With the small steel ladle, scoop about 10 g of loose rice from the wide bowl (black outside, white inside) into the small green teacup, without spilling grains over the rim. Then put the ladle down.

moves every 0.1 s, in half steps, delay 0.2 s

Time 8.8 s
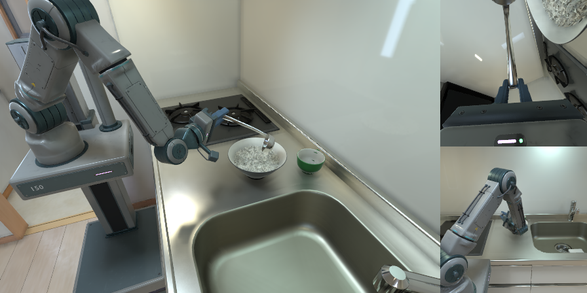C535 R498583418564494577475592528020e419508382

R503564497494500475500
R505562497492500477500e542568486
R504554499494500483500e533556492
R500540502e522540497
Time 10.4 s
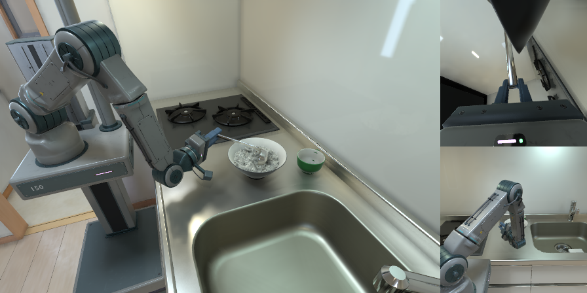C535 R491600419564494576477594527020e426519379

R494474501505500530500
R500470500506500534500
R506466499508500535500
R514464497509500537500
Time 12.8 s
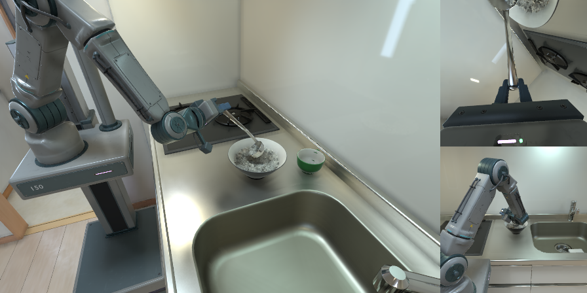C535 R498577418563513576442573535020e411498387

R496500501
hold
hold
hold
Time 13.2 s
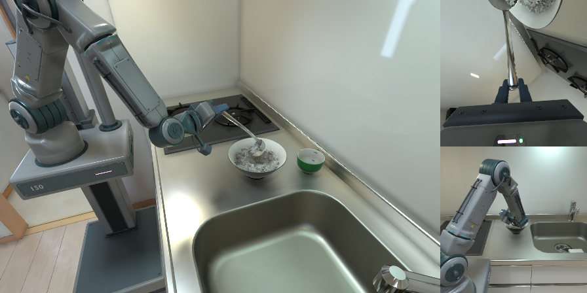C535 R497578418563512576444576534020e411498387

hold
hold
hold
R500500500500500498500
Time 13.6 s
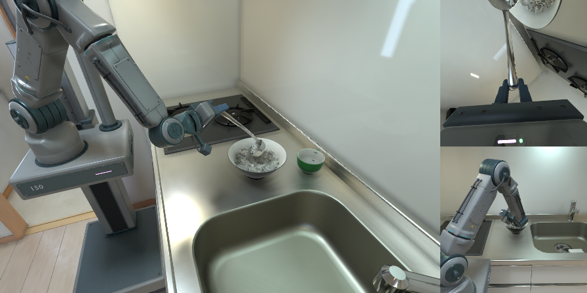C535 R497578418563512576444576534020e411498387

hold
hold
hold
hold
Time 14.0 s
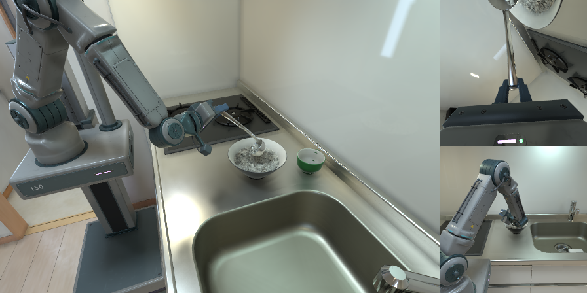C535 R497578418564512576445576534020e411498387

hold
hold
hold
hold
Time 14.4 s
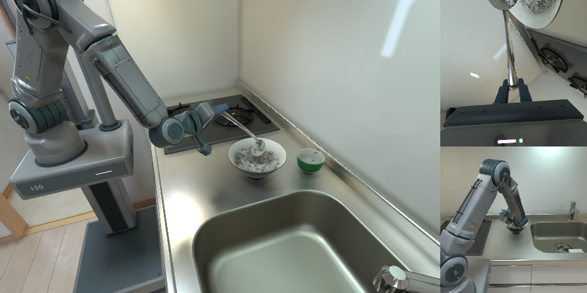C535 R497578418564512576445576534020e411498387

R504492499499500504500
R510484498500502510500
R521472495502504518500
R531464493502506526500
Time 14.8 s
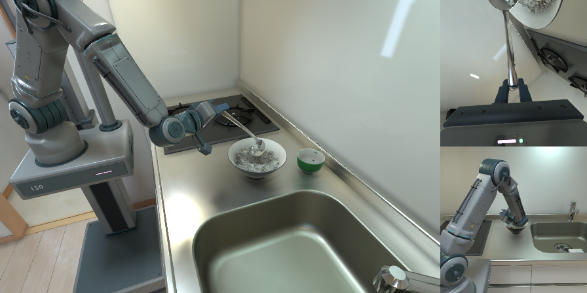C535 R498576418563514576442574535020e410497388

R541460492504508532500
R550460492504510532500
R562470493500516527500
R576480498498522519500
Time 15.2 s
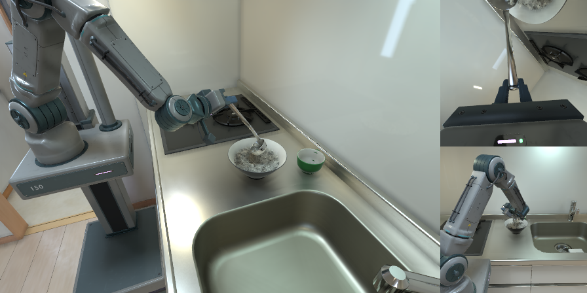C535 R506569416563525573430559540020e407494391

R590490505496528511500e522510530
R601496509494532508500
R609502509491536504500
R610504505492538502500
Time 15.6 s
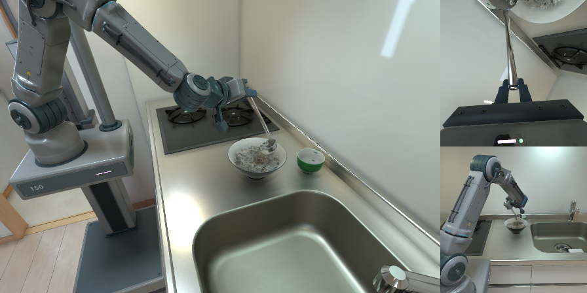C535 R524566417572534561432552551020e411495397

R612504502492538502500
R612506502491536504500
R609508501491536504500e555550540
R604512498492534502500e557560542
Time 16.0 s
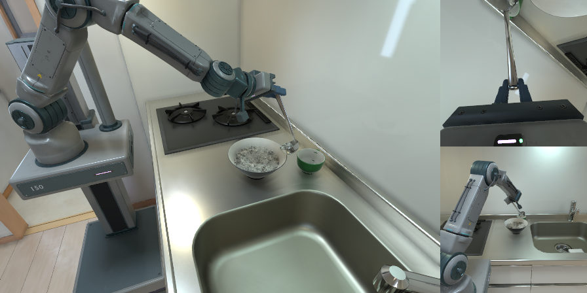C535 R547567418583539538445554564020e420502403

R598518495492532502500e557568542
R590526491492530502500
R579530494490526502500
R564534501488522501500
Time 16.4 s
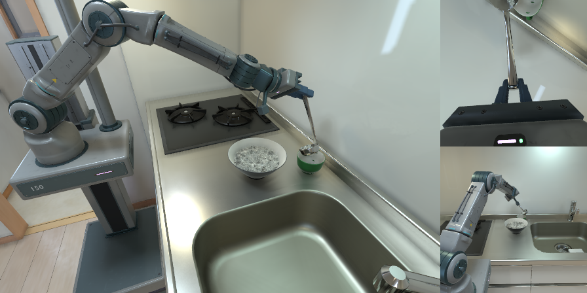C535 R567570417589543517459556572020e431516412

R541534517479514497500
R519536526472506494500
R501540531466500494500
R492546535464496494500
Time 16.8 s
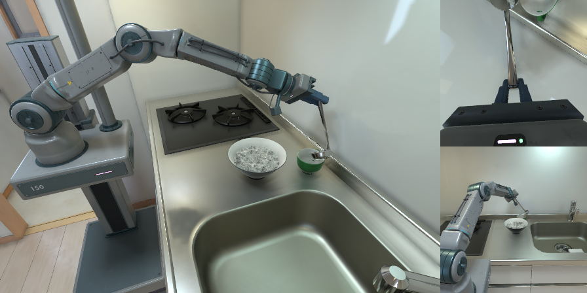C535 R576577420591542502468566568020e438529425

R486546536462494495500
R488538534464494496500
R489536531464494496500
R491536531464496496500
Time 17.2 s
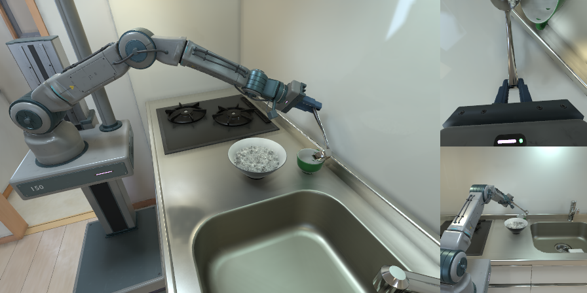C535 R574586426592539494469582548020e439530422

R491536523464498494500
R490534519464498494500
R492536518466496496500
R493534514466498496500
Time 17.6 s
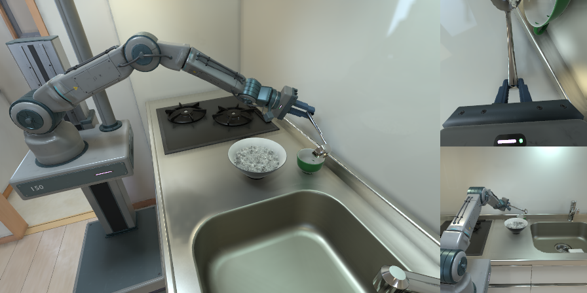C535 R573593432593533487471593524020e440534429

R494532510464498496500
R494532510465498498500
R497530505465500498500
R497530503465500498500
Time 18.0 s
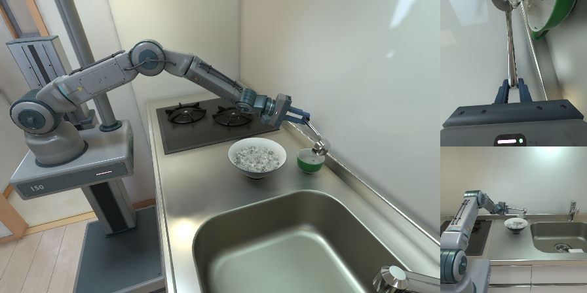C535 R572601435594527481473596500020e440540435

R498530500465500498500
R499528496465502500500
R499526494467502502500
R498524492469502501500
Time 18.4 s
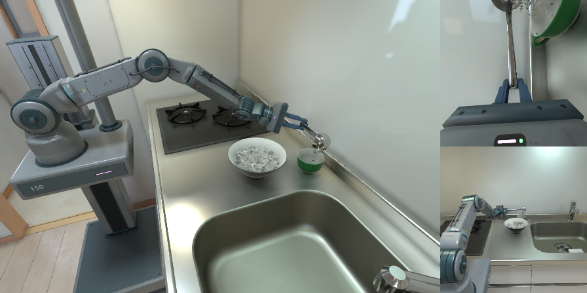C535 R571607435594521474473593476020e441548440

R498516492477502499500
R499512494485502499500
hold
R500500498498500500500
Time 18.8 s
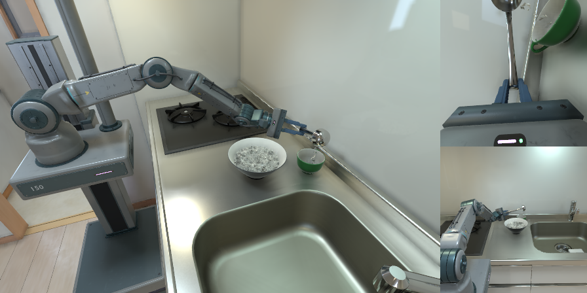C535 R571611434594517470472588462020e442554442

hold
hold
hold
hold
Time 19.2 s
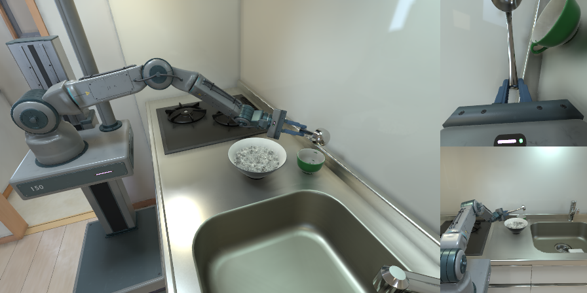C535 R571611433594517470472588461020e442554442

hold
R499492502504498501500
R499482504513498501500
R495464505523496501500
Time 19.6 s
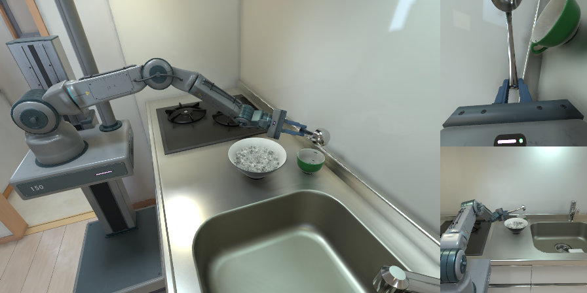C535 R571611434594517470472588462020e442553442

R489454507529494501500e487434489
R470448503534490504500
R450452496532486507500
R425460487529482508500
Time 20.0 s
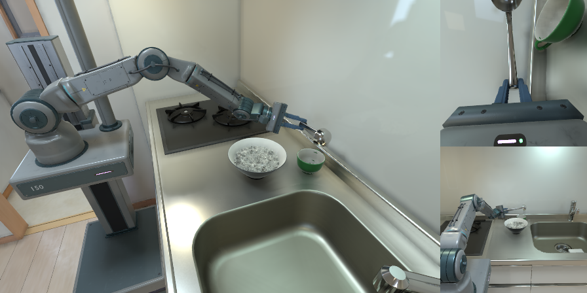C535 R569602435595523479472594479020e439540439

R409470483524478507500
R398476479520478507500
R395478476518480506500
R395482472514482507500e449426424
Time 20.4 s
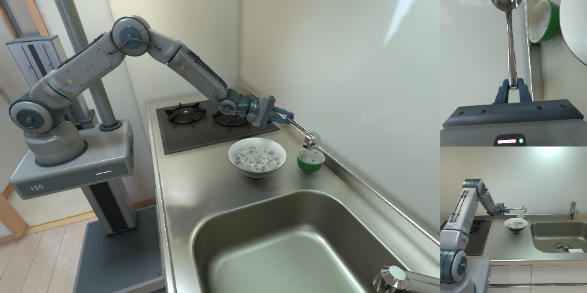C535 R552596431595530497470595492020e432517422

R396484469514484505500
R396484469512484505500
R395484465512484507500
R397484465512484507500
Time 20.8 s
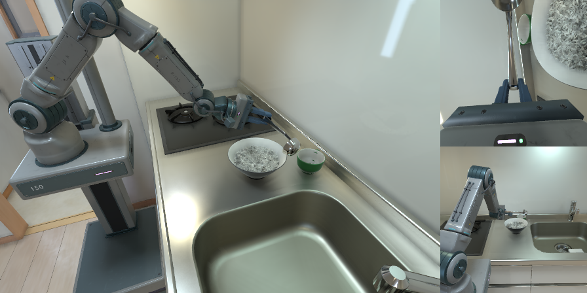C535 R530592425593534511466594498020e421503407

R399486463512486507500e437456443
R399486463512486507500e435460450
R399486463512484507500e433464450
R398484461512484507500e429466453
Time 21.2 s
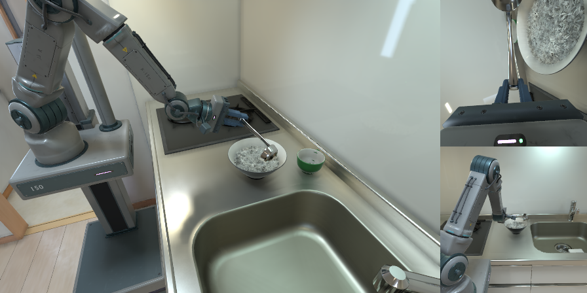C535 R509589418590537524461592503020e408494395

R400484458513484509500e429468460
R400484458513484509500e429472468
R401486458513482509500e432476473
R408494458513482509500e443484477
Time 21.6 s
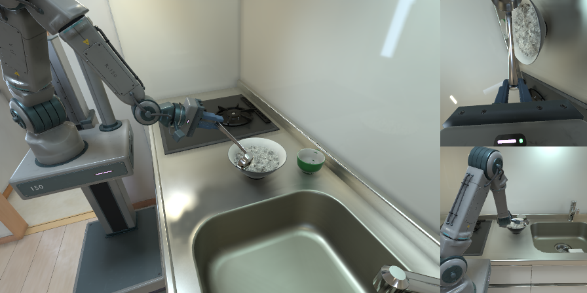C535 R489585410584540537455589506020e393487387

R416504460511482510500
R436526464511482512500
R456548469513482511500
R476564475513482511500
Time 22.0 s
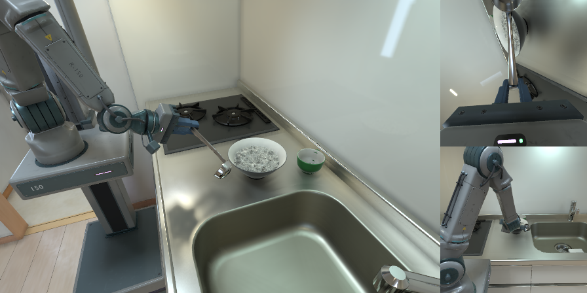C535 R471586402575542551447585507020e385485381

R485566479509484510500
R488554486504484509500
R491542490498484509500
R490530492490480511500
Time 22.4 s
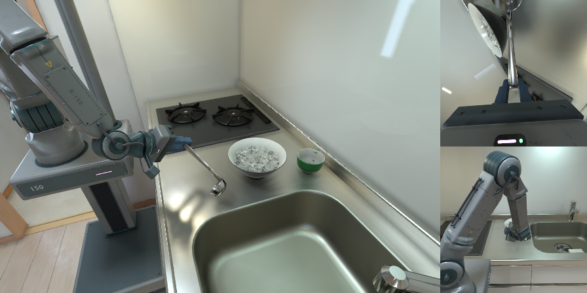C535 R467599398565544563440580506020e392494369

R487524497480476513500
R483518496473472515500
R480516494469468516500
R480518493466466514500
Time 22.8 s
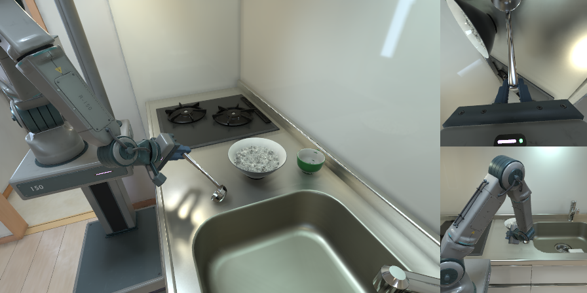C535 R464605397547559566433572483020e394494370

R480518494464466513500
R480520493462466511500
R479520491461468509500
R479520489461468507500e517488555
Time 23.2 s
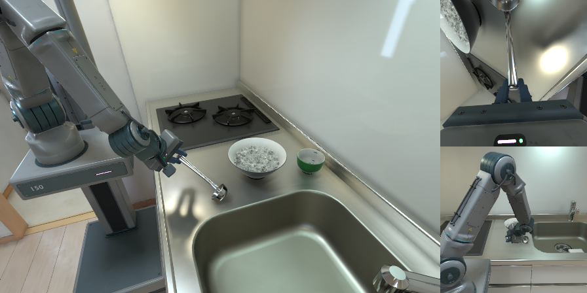C535 R460609396527576559435560453020e397492379

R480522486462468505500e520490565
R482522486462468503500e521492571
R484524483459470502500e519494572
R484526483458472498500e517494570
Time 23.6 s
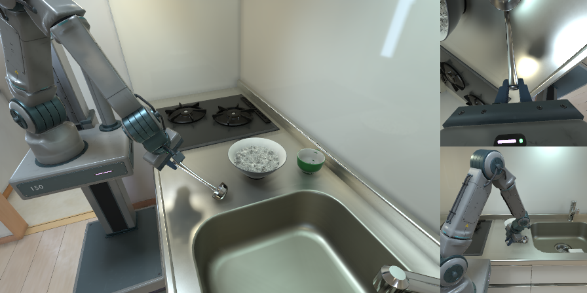C535 R456614393511592537448537423020e401490392

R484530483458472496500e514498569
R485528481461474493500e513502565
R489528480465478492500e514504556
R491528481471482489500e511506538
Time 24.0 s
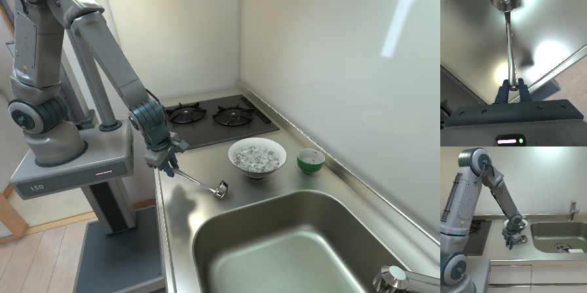C535 R453620390510598515464517408020e404489405

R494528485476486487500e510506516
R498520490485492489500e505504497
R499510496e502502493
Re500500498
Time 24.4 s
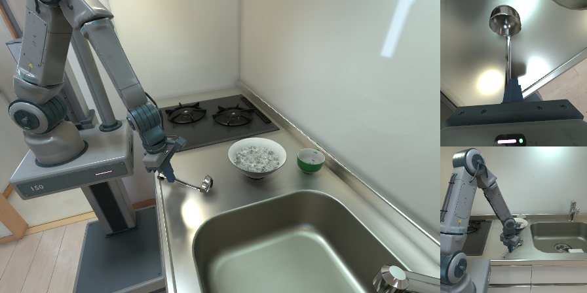C535 R452625387517599499474503404000e405490410

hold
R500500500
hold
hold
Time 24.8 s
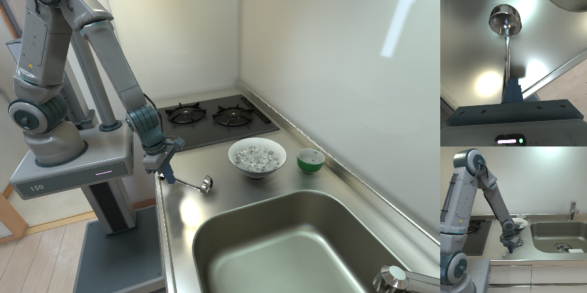C535 R452625386517598498474503403000e405490409

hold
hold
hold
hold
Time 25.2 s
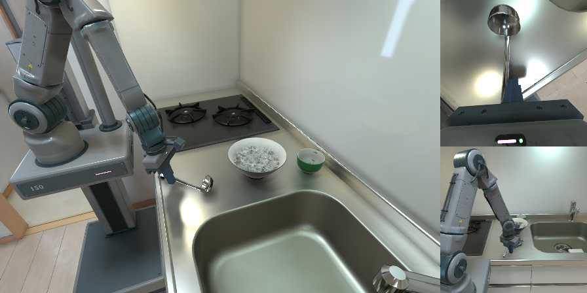C535 R452625386517598498474503403000e405490409

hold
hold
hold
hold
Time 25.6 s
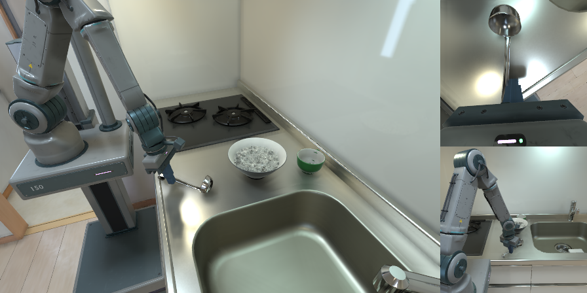C535 R452625386517598499474503404000e405490409

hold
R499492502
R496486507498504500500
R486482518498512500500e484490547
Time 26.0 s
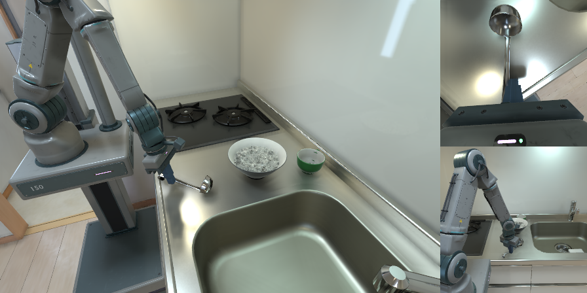C535 R452625386517598499474503404000e405490410

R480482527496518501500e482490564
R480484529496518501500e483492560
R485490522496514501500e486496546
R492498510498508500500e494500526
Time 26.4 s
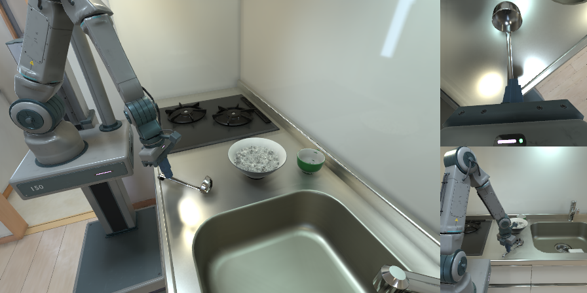C535 R449621391517598495464501407000e402488420

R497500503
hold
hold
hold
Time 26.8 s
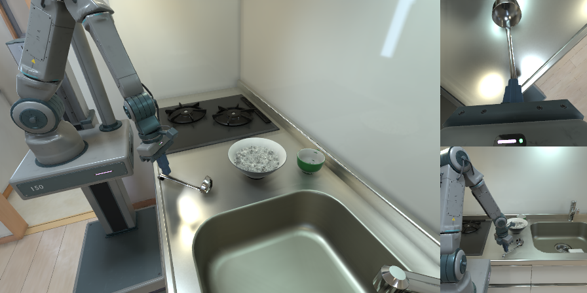C535 R448621393516598493461500408000e401488424

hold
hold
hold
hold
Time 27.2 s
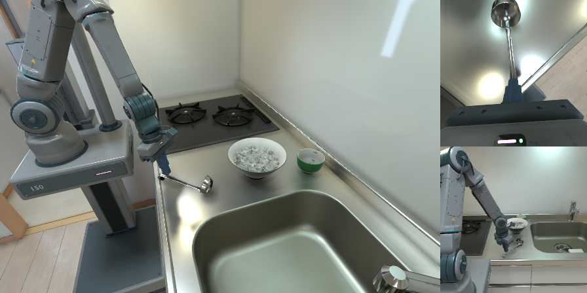C535 R448621393516598493461500408000e401488424

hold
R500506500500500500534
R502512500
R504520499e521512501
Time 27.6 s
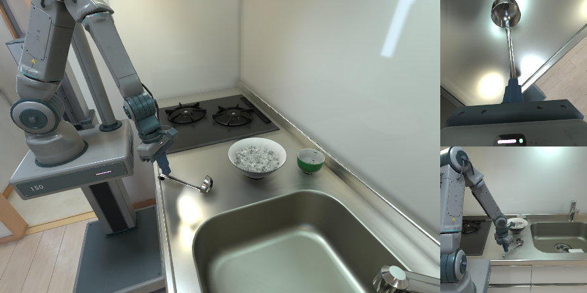C535 R448621393516598493461500408000e401488423

R506524499e525516500
R504524499
R504522499
R503516497
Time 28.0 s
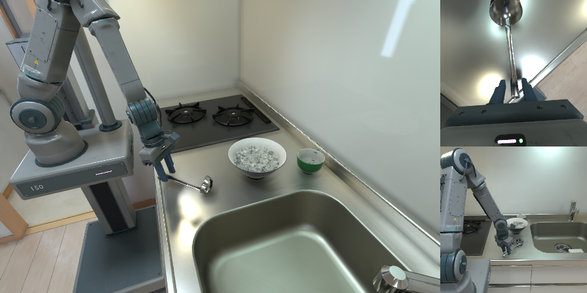C535 R449626393516598493461500408034e405491423

R502510500
hold
R500500500
hold
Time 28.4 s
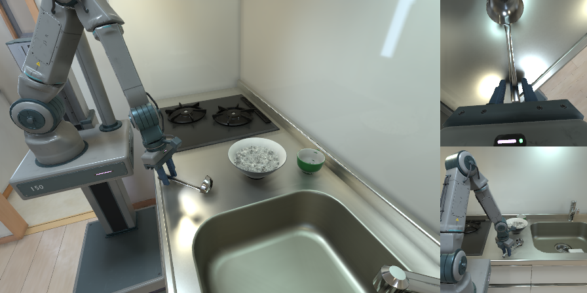C535 R449628392516598493461500408034e408492421

hold
R500500500500500500466
hold
hold
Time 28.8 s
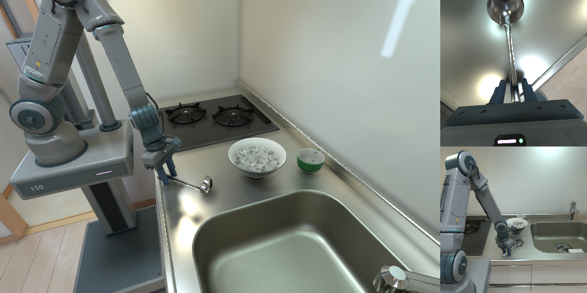C535 R449628392516598493461500408033e408492421

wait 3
R501498498500498500500
R502496493500494500500
R509494486500488500500
R514492480500484500500
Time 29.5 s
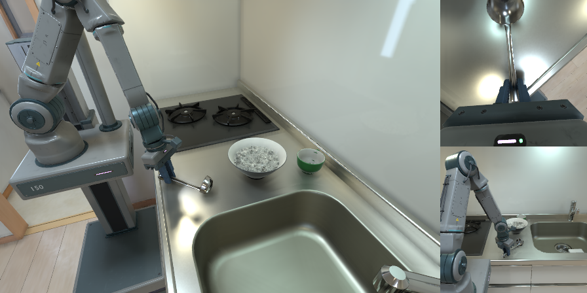C535 R450628392516598493462500407017e408492421

R517494475500478500500
R518496471500476500500
R520498471500476500500
R518502473500478500500
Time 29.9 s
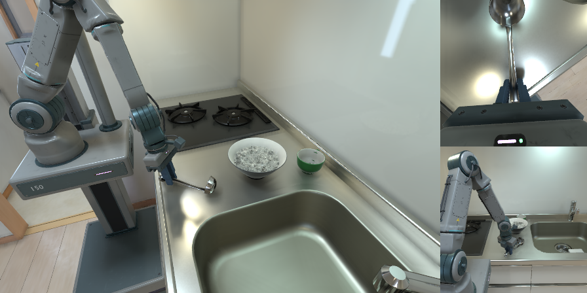C535 R452627388517599495474500403017e409492416

R514504480500482498500
R509506486500486498500
R506504490500490500500
R505504495
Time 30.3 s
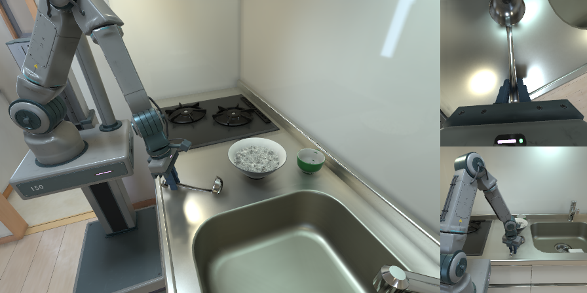C535 R456627383518598498489500401017e410493411

hold
R500500498
hold
hold
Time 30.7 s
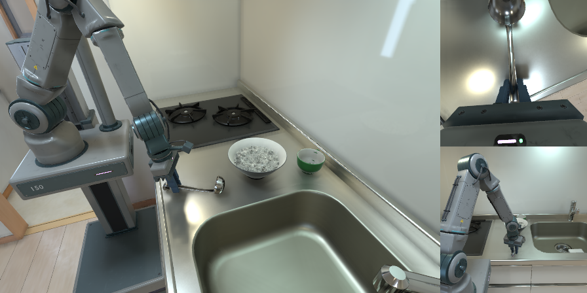C535 R457628382517598499492500400017e411494410

R500500500500498500540
R500500500500498500540
R500500500500500500540
R500500500500500500524
R500500500500500500500
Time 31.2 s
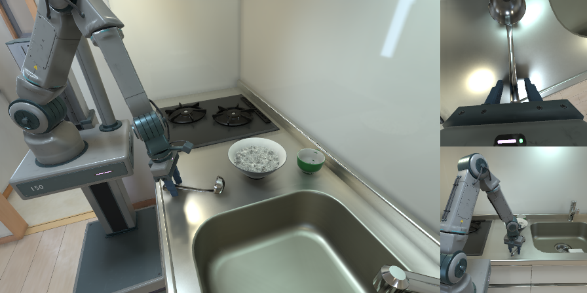C535 R457628382517598499493500400057e411494410

hold
hold
hold
hold
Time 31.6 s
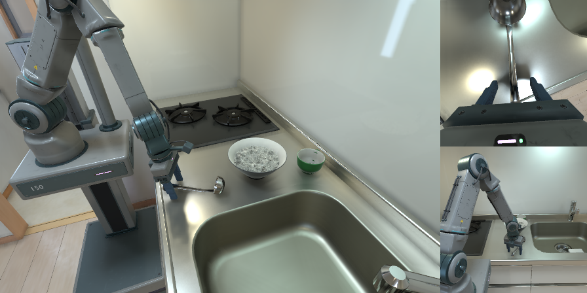C535 R457628382517598499493500400070e411494410

hold
R500498500
R498492500
R498484500
R496470501
R496458501
R498444500499500496500
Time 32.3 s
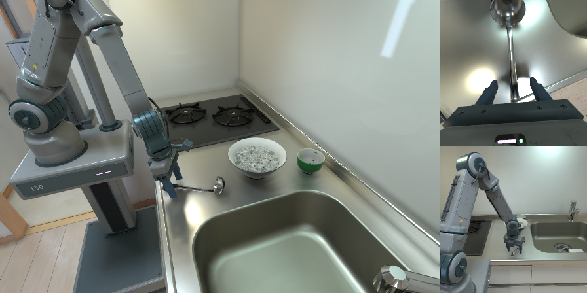C535 R456625382517598499493500400070e409492412

R501432498498500490500e443462510
R505420497496500482500e427456503
R511414495493500479500e416456502
R514418497492500475500
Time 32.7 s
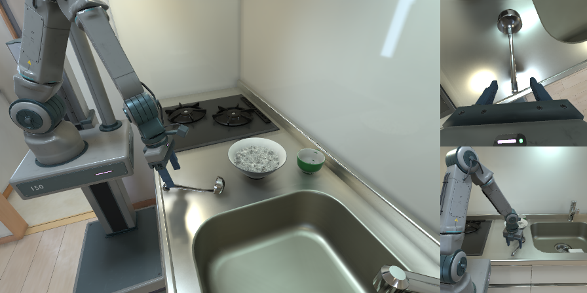C535 R457611381524597497493499400070e398485415

R514426497492500477500
R511444495495500481500
R508464498497500488500
R504484499499500494500
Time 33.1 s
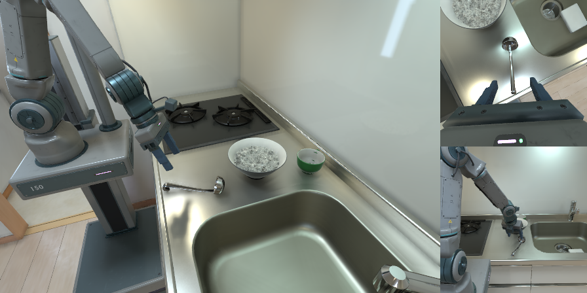C535 R459596381539592493492495400070e382478414

R502494500
hold
hold
hold
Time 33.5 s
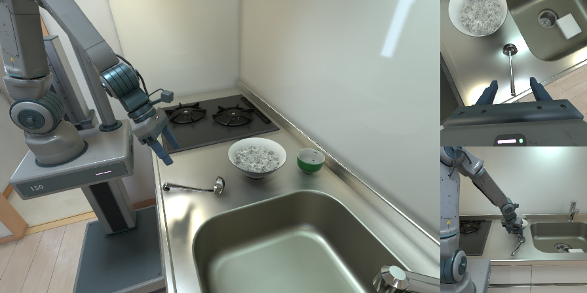C535 R460594380541591492492495400070e380478413

hold
hold
hold
hold
